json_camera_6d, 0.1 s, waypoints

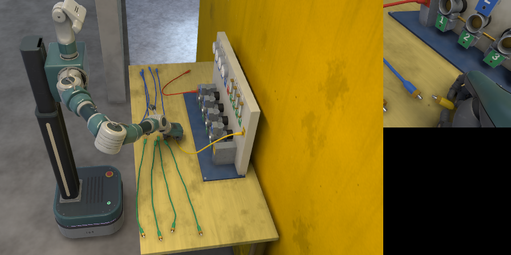R -97 46 1848, -16 56 82, 90 -26 35, 10, tips 18 29 107, 18 65 108, 7 43 74, -10 40 66, -21 40 60. Base. Camera 1295, 5 -73 -68
{"arm": {"position": [-0.097, 0.046, 1.848], "rotation": [-0.409, -0.790, 0.457, 0.898, -0.260, 0.355], "gripper": 0.010, "thumb": [0.018, 0.029, 0.107], "index": [0.018, 0.065, 0.108], "middle": [0.007, 0.043, 0.074], "ring": [-0.010, 0.040, 0.066], "little": [-0.021, 0.040, 0.060]}, "base": [0.000, 0.000, 0.000]}

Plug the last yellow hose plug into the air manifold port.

{"arm": {"position": [-0.098, 0.048, 1.849], "rotation": [-0.408, -0.790, 0.457, 0.899, -0.260, 0.353], "gripper": 0.010, "thumb": [0.018, 0.029, 0.107], "index": [0.018, 0.065, 0.108], "middle": [0.007, 0.044, 0.073], "ring": [-0.010, 0.041, 0.065], "little": [-0.021, 0.040, 0.060]}, "base": [0.000, 0.000, 0.000]}
